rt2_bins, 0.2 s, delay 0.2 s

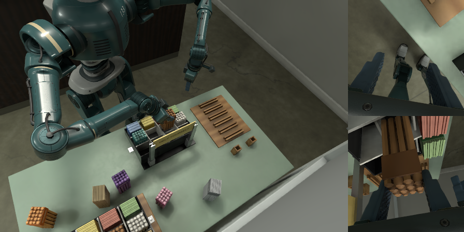R 416 -12 178, 25 56 -79, -92 40 -1, 42. L 373 245 121, -1 0 -100, 21 -98 -1, 60. Base. Camera 668 -464 957, -24 49 -83, 81 58 10

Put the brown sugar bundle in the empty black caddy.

0 128 128 109 128 128 128 170 128 128 128 128 128 128 115 128 128 128
